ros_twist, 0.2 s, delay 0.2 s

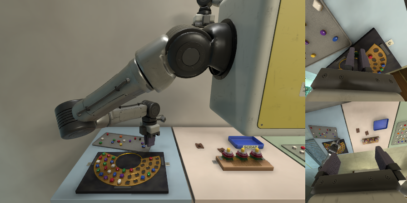R 525 46 569, 0 0 -100, 0 -100 0, 94. L 356 316 67, 1 0 -100, -82 -57 -1, 13. Camera -340 317 456, 97 -2 -25, -2 -100 1

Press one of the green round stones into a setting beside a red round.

right_twist: {linear: {x: 0.000, y: 0.000, z: 0.000}, angular: {x: 0.00, y: 0.00, z: 0.00}}
right_gripper: {position: 0.094}
left_twist: {linear: {x: -0.086, y: -0.055, z: -0.040}, angular: {x: 0.02, y: 0.00, z: -0.33}}
left_gripper: {position: 0.000}
